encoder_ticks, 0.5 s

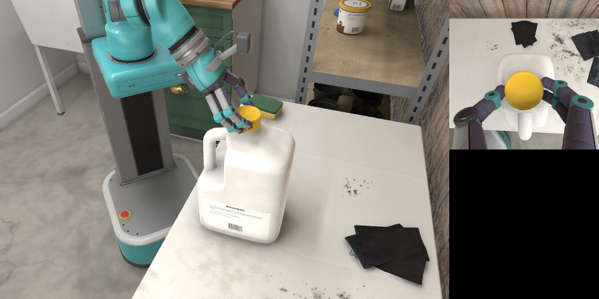R joints 6 50 49 17 72 3, 664 57 268, 42 48 -77, 75 -66 0, 41, tips 0 -29 122, 10 27 123, -10 27 123. Torso joints 575. Camera 1078 -180 606, -68 33 -66, 43 90 0
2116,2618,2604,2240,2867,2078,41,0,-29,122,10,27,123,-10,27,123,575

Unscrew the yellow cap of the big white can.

2115,2614,2612,2242,2859,2083,45,0,-32,122,10,29,123,-10,29,123,575
